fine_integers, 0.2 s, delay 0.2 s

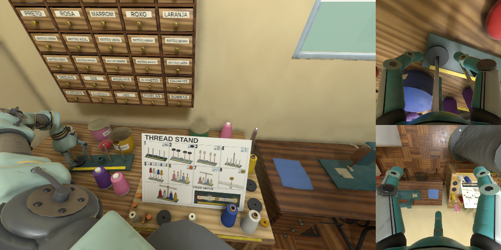R 336 -336 1405, 0 0 -100, 0 100 0, 142, tips 0 -82 147, 71 41 147, -71 41 147. L 181 797 900, -1 1 -100, 100 -9 -1, 70, tips 0 43 146, 37 -21 146, -37 -22 146. Base. Camera 94 50 1533, 63 43 -65, 57 -82 0
33638,-33640,140509,-5,-31381,24,14210,0,-8185,14667,7072,4082,14673,-7073,4082,14673,18147,79690,89994,-23088,-21152,-7,6999,0,4314,14634,3731,-2148,14621,-3678,-2187,14642,0,0,0

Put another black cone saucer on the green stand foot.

33639,-33627,140512,-5,-31381,-2,14210,0,-8180,14669,7068,4079,14675,-7068,4079,14675,18161,79762,94935,-23087,-21153,-11,7032,0,4319,14626,3777,-2151,14622,-3705,-2167,14700,-7,8,1
